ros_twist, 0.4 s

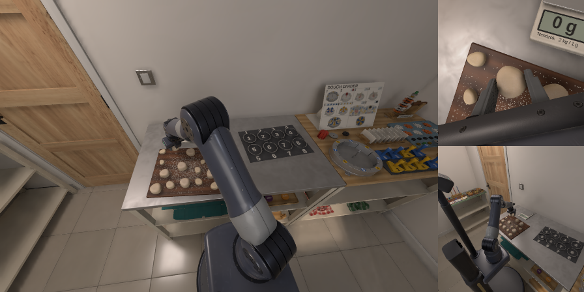R 614 292 79, 35 18 -92, 48 -87 1, 44. Base. Head -10 48. Camera 19 141 706, 66 -12 -74, -18 -98 0

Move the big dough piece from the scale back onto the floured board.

twist: {linear: {x: -0.017, y: 0.012, z: -0.016}, angular: {x: 0.00, y: 0.02, z: -0.01}}
gripper: {position: 0.042}
cmd_vel: {linear: {x: 0.000, y: 0.000}, angular: {z: 0.000}}
head: {pan: 0.00, tilt: 0.00}
